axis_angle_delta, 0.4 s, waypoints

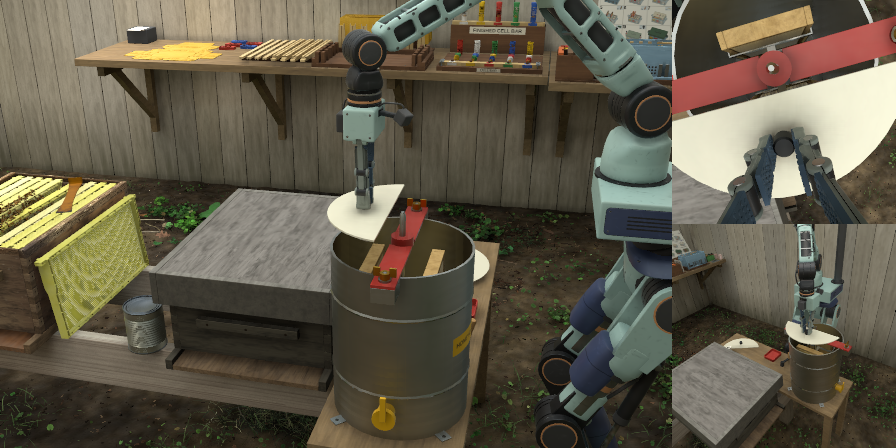R 541 255 454, 0 1 -100, 1 100 1, 21. Base. Camera 232 1605 1000, 24 -88 -40, -97 -25 -2

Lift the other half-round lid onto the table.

position: 0.0 -8.3 4.4; rotation: -0.05 0.06 -1.00 4.2; gripper: 0.0
base: 0.0 0.0 0.0
